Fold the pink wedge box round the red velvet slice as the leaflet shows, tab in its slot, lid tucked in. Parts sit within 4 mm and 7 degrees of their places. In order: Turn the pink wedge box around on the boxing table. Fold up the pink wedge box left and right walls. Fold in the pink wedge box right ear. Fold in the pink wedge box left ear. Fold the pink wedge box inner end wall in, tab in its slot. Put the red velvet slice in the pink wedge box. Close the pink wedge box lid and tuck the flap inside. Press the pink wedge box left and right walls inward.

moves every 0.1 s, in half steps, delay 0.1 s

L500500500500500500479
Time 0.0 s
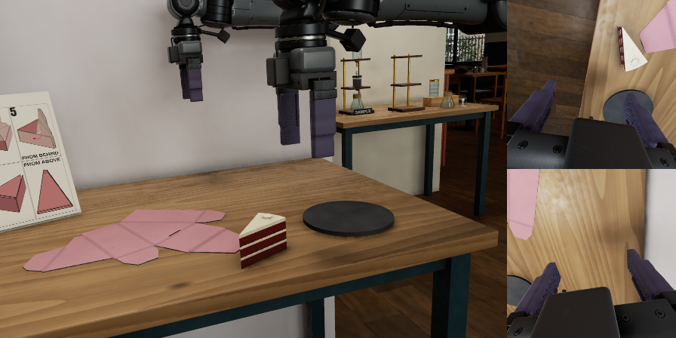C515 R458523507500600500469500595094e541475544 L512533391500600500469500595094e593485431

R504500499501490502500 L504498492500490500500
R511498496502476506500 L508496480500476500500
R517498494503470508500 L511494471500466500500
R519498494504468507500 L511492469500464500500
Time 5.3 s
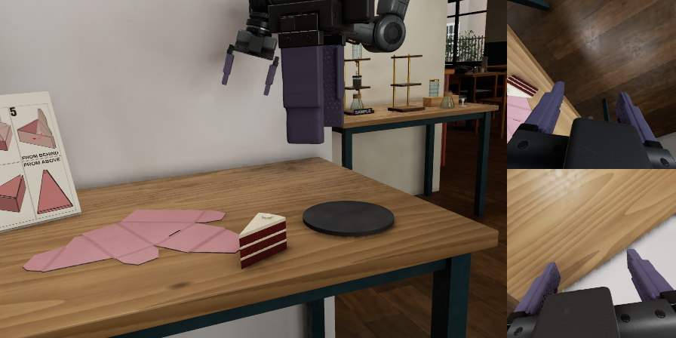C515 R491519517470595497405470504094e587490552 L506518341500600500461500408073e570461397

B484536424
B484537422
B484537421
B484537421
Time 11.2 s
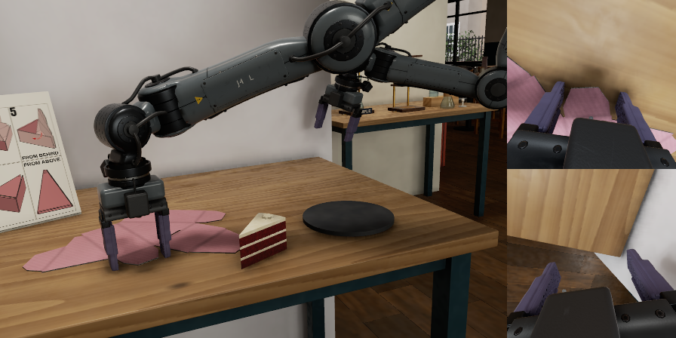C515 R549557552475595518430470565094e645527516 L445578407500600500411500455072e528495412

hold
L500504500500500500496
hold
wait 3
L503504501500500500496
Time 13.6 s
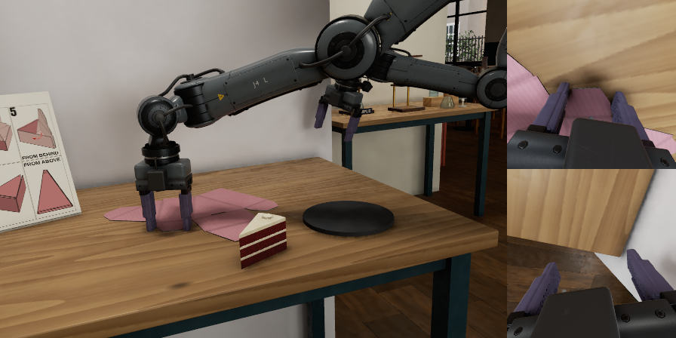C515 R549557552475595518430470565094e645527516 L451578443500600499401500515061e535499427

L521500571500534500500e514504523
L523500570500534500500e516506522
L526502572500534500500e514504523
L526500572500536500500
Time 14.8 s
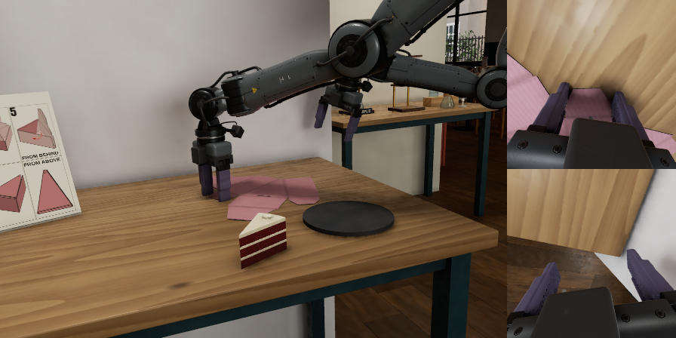C515 R549557552475595518430470565094e645527516 L470578488500600500441500581061e544500443

L530500539500522500500
L526502535502520499500
L516500522
L504500507500502500500
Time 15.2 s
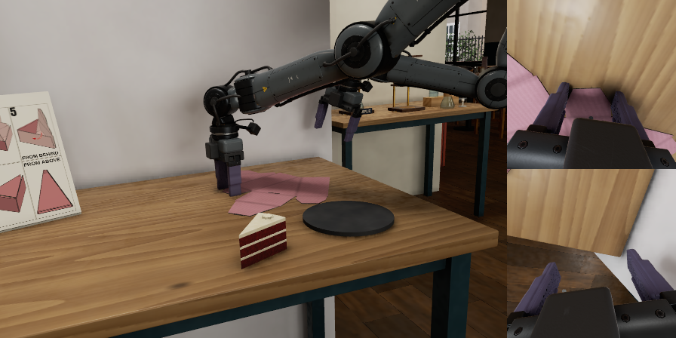C515 R549557552475595518430470565094e645527516 L477578497500600500456500590061e548500446

hold
L499500498
hold
hold
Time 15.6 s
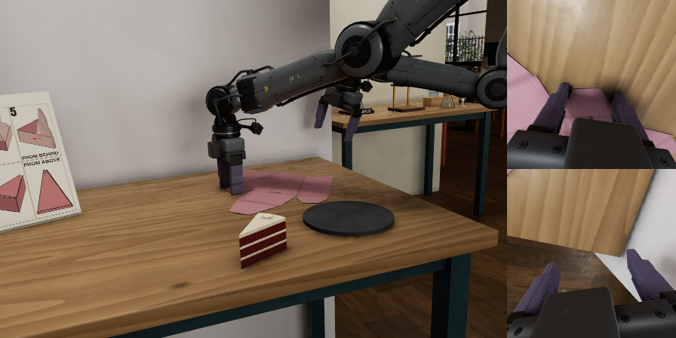C515 R549557552475595518430470565094e645527516 L478578498500600500457500590061e548500446

R494514521495500491500 L500500500500500500512
R488526540489500485500
R489516529492500490500
hold
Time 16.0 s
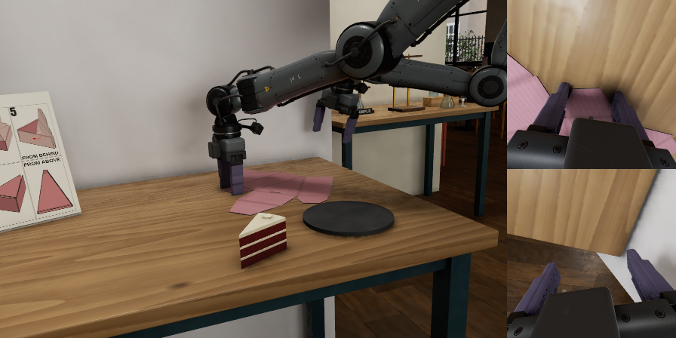C515 R548560557481597514429477566094e639525517 L478578498500600500457500590061e548501446

R504502499499500498500
L502496499
L501468504500504500500
L507444508500508500500
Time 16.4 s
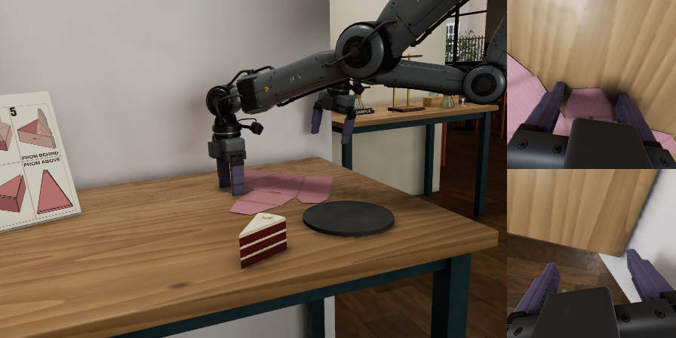C515 R548560558483598512428479566094e638524518 L478578498500600500457500590073e548501446

L518452522499518504500
L528474533500528506500
L533488537502534506500
L533496537502534506500
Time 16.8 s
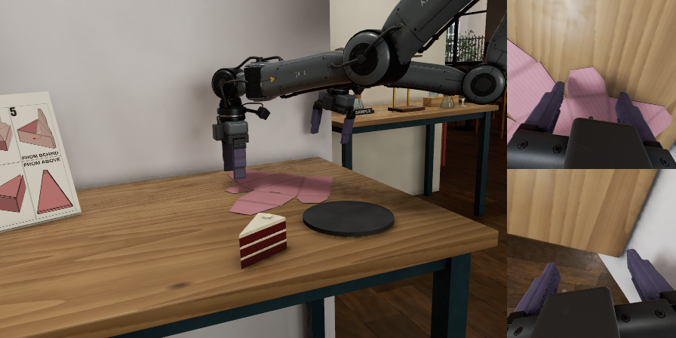C515 R548560558482598512428479566094e638524518 L480569502497600500466499594073e552505445

L532498538500532506500
L532498540500532506500
L530498541500534506500
L532498538500534506500
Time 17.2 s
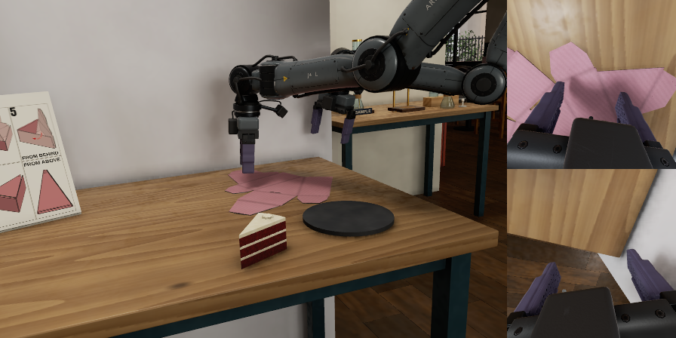C515 R548560558483598512428479566094e638524518 L489568511492600502494497600073e556507446

L532498538502534506500
L533498537502534506500
L532498540501532508500
L532498540501532508500
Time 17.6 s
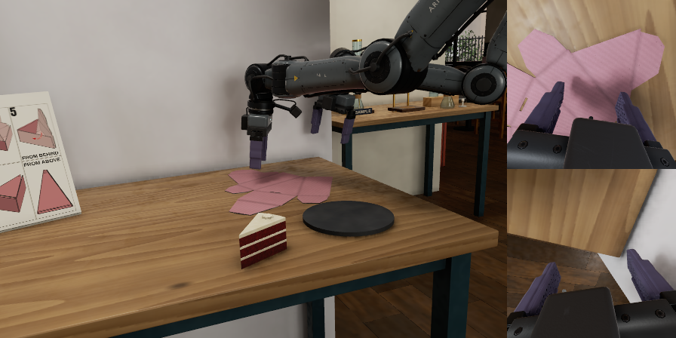C515 R548560558483598512428479566094e638524518 L496567519489599505521497598073e559509447

L532498538502534506500
L532498538502534506500
L534498539500532506500
L534496539500532506500
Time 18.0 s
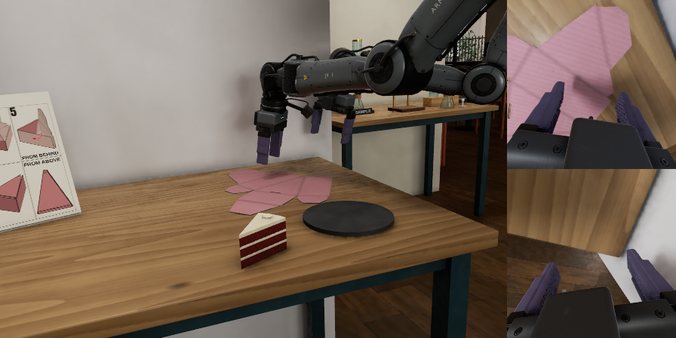C515 R548560558483598512428479566094e638524518 L503567528485598509545498589073e562509448

L532496540502534506500
L529498537502532506500
L518498522501518504500
L506498506
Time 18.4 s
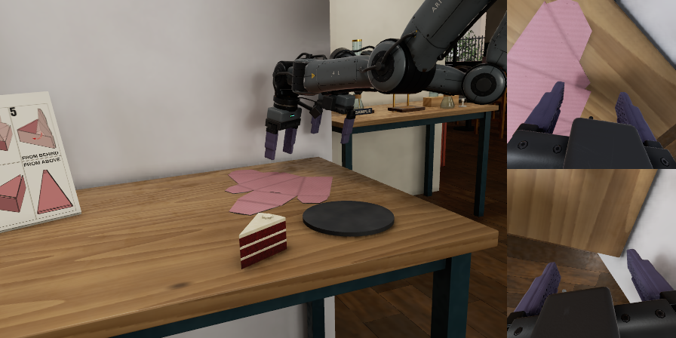C515 R548560558483598512428479566094e638524518 L510566537483598514566501575073e564509450

hold
L499502498500500500500
B499500501
B494506511
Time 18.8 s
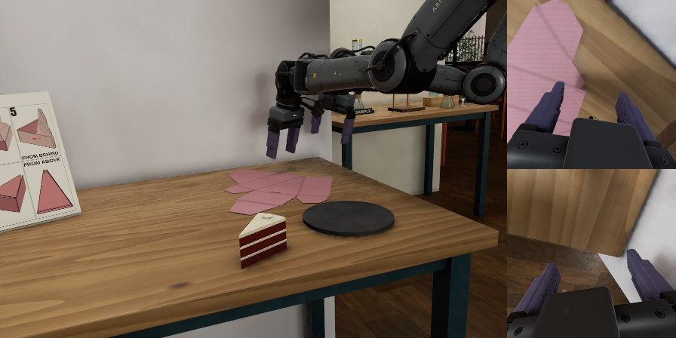C515 R548560558482598512428479566094e638524518 L511566537483597515568501574073e564509450

B484515528
B473523544
B468527553
B469526551
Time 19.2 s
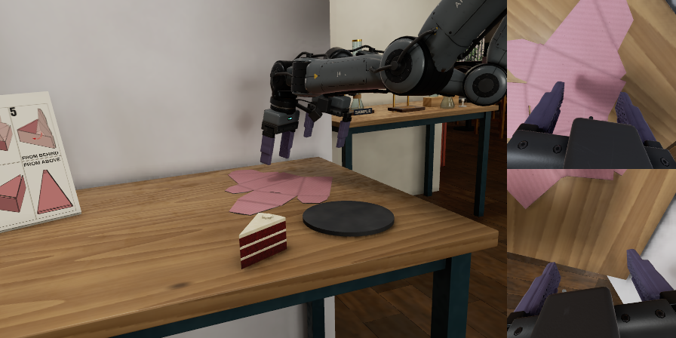C515 R540560538481598510422479559094e634524509 L505566514481597513560501580073e566509436

B476520539
B487511521
hold
L497496511
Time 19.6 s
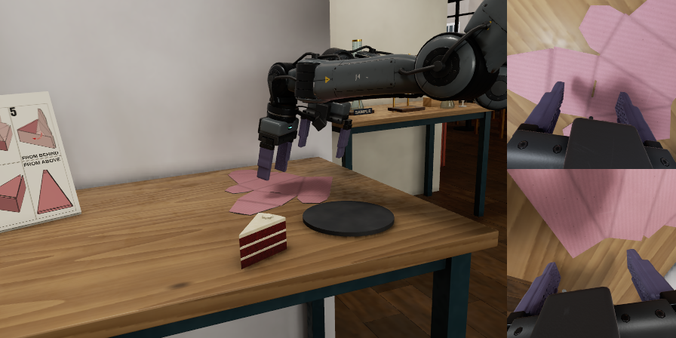C515 R535560515481598509417479551094e631524495 L503566487480597511552501586073e572509413

hold
hold
hold
hold
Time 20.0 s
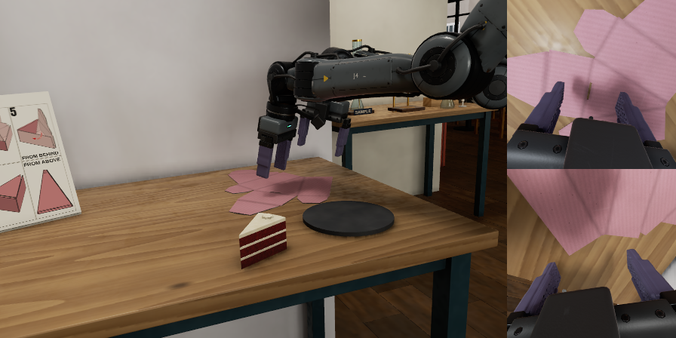C515 R535560517480598509417479551094e631524495 L503566490480597511552501585073e572509414

hold
hold
hold
R489516523494500489500
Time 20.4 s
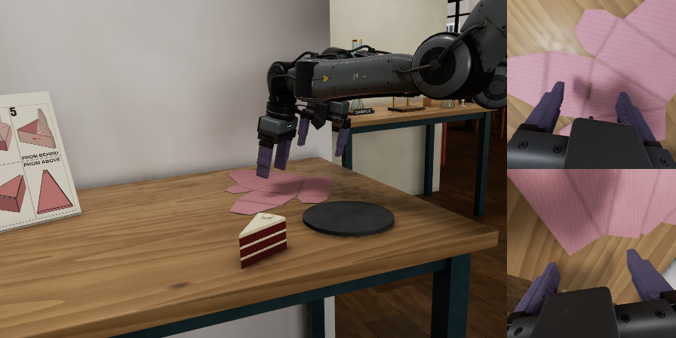C515 R535560517480598509417479551094e631524495 L503566490480597511552501585073e572509414

R477532545491500478500
R467534553489500474500
R472530549490500476500
R487518530493500485500
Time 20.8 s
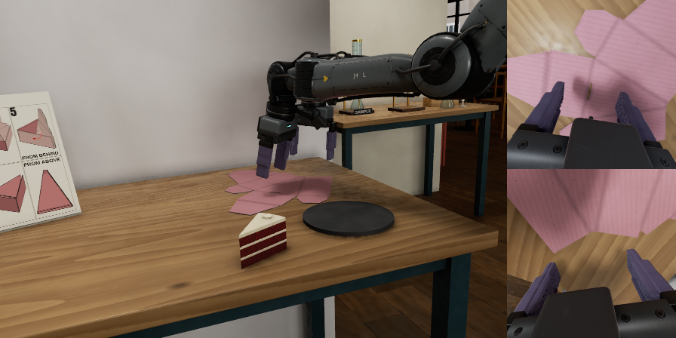C515 R530567526496600502415496552094e619518500 L502566490480597511552501585073e572509414

hold
hold
hold
R501526497500502500500 L505522509500502500509
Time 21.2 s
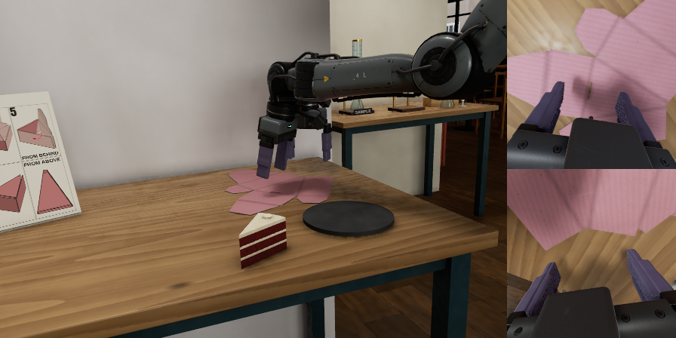C515 R529568528500600500415501552094e614513503 L503566490480597511552501585073e572509414

R503550495 L511546515
R507552496500502500500 L515552514500502500500
R503538497 L511544509500502500500
R499520498 L508536506
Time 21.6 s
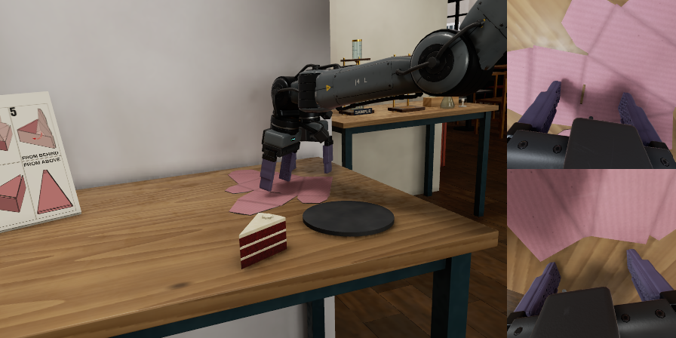C515 R530577527501600500416501554094e615514504 L505575492480597511553501585082e572508416

R497506499 L505528503
R496504493500500500500 L505524496
R491504484
R488504477
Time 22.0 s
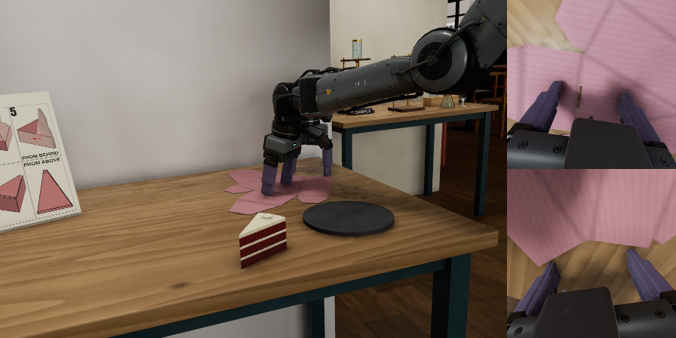C515 R529578527500600500416500554094e615514505 L505577493481597512554500584081e572507417

R490504476
R490504476
hold
R490498476
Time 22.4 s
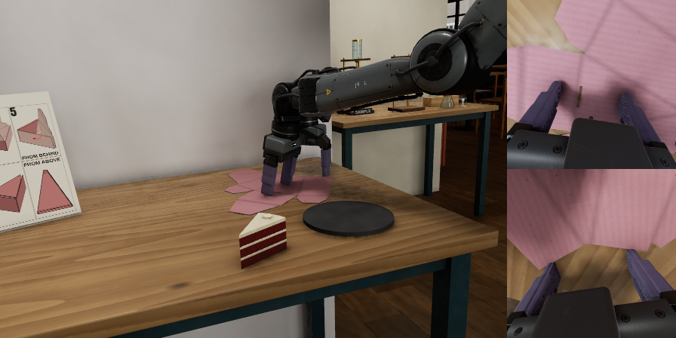C515 R528578526501600502416500554094e614513505 L505577493481597512554500584081e572508417

R490492476
R490482476
R491476478
R491472480
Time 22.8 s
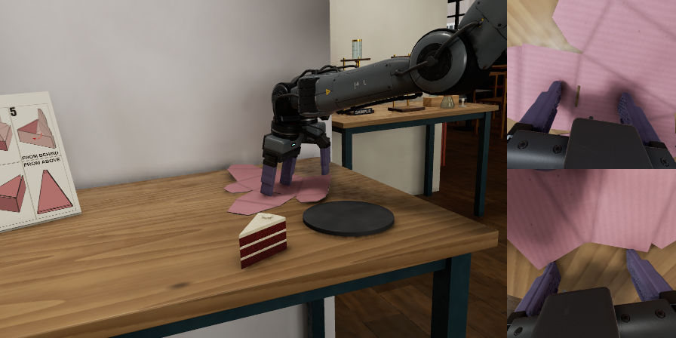C515 R528576526501600502416500554092e614513504 L505577493481597512554500584080e572508417

R491468480
R492462482
R492458484
R494466489
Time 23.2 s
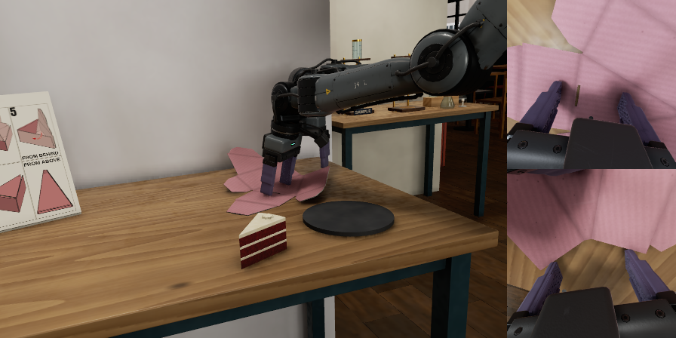C515 R528571525501600502416500554089e614513503 L505576493481597513554499584080e572508416

R499478496
R510492511
R520506523
R514520516
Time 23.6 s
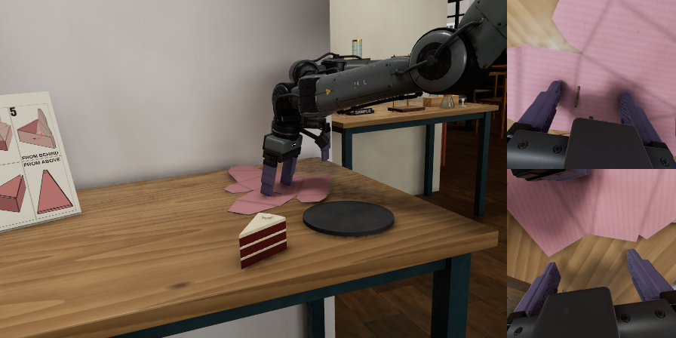C515 R528567526500600500416500554094e614514502 L505577493481597512554500584082e572507417

R506536506
R503548501
R501550497
R498532494
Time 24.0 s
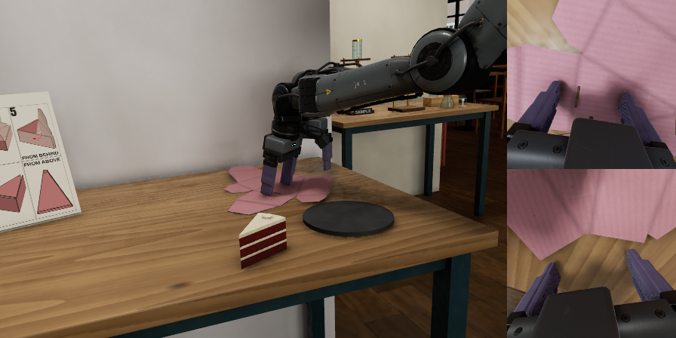C515 R529576527500600500416500554094e615514504 L505577493481597512554500584082e572507417

R496512489
R492502482
R491500478
R491498478498500501500
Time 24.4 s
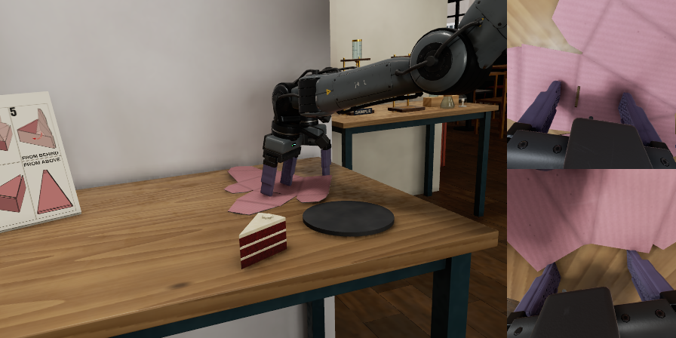C515 R528578526500600500416500554094e614513504 L505577493481597512554500584082e572507417

R491494480493500504500
R489488478481500513500
R491484480471500520500
R492486482465500522500
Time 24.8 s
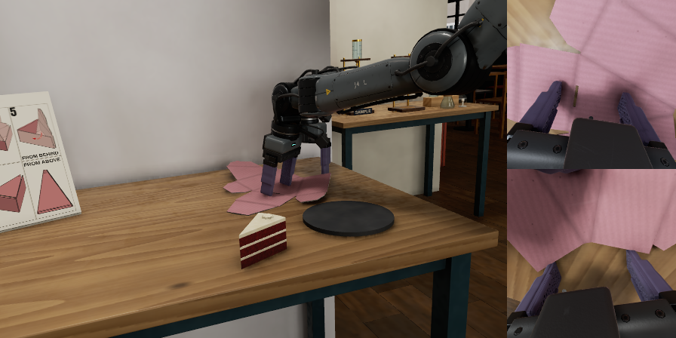C515 R527577525496600493416500554092e614513503 L505577493481597512554500584080e572508417

R494490483465500522500
R492492484465500522500
R492494484465500522500
R492494482465500522500
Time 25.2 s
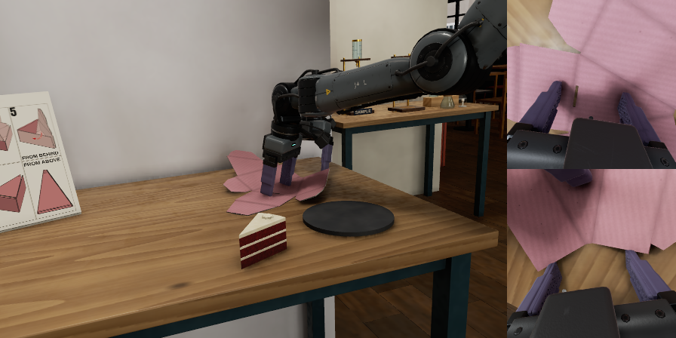C515 R527575525483595472416501554090e613514498 L505577493481597512554500584080e572508417

R492494482466500524500
R491496480466498524500
R489496474467498521500
R483496468473500515500
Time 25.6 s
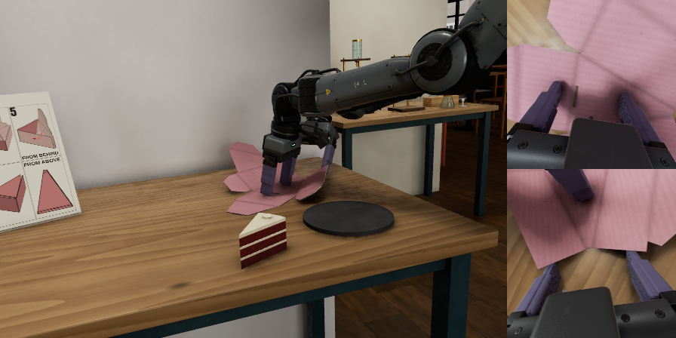C515 R527575524467579449416500554093e610511497 L505577493481597512554500584080e572508417

R478498459480500511500
R475504451
R477506449
R479508454
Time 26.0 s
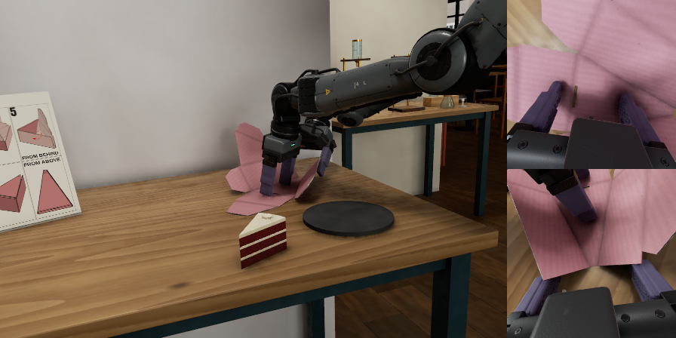C515 R523575518462571441416500554094e607509498 L505577493480597512554500584080e572507417

R481508462
R491506478
hold
hold
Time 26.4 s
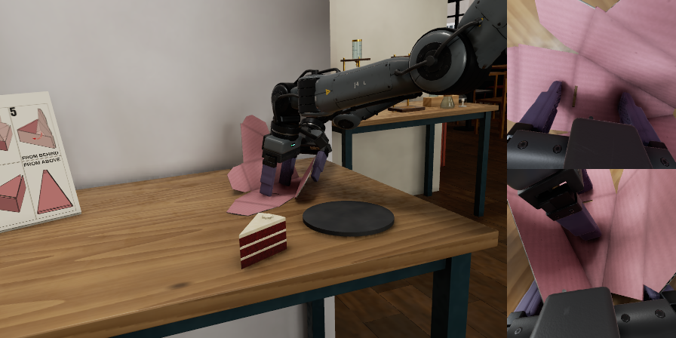C515 R518576511462571440416500554094e607509496 L505577493480597512554500584080e572507417

hold
R502502499500500500490
R500502500500500500490
R500500500500500500490
hold
R504502501500500500490
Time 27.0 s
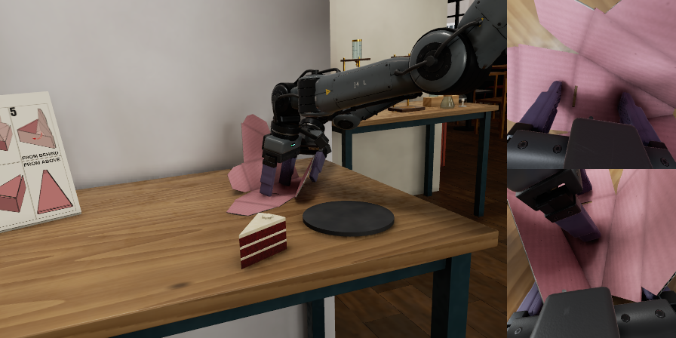C515 R518576511462570440416500554084e606509497 L505577493480597512554500584080e572507417

R504502501500500500490
R506502500502500499470
hold
hold
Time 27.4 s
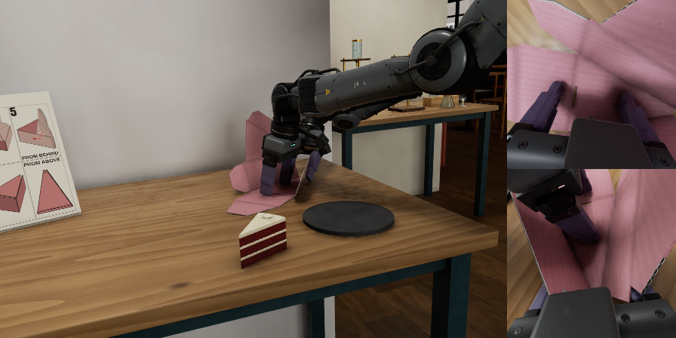C515 R517575511462571441416500554061e607509496 L505577493480597512554500584080e572507417

hold
R505504503500500500495
hold
R505502503499500498495
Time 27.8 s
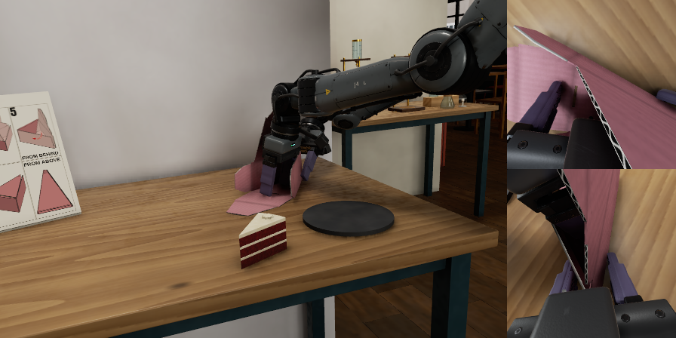C515 R517575510462571440416500554043e607509496 L505577493480597512554500584080e572507417

hold
R505502503500500500495 L511518496
L508490497
L505454496
